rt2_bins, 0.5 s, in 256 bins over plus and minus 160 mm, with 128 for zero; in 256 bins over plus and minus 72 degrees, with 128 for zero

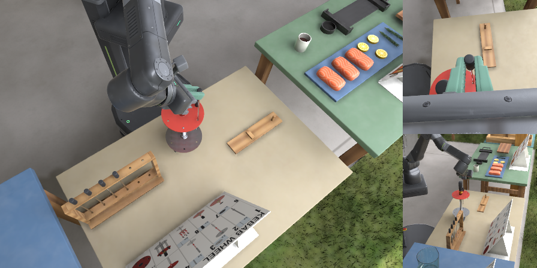R 441 -413 399, 40 64 -66, 84 -54 -1, 12. Base. Camera 587 -812 1000, -13 43 -89, 93 36 3

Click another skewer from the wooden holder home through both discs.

0 127 128 54 128 128 128 254 128 128 128
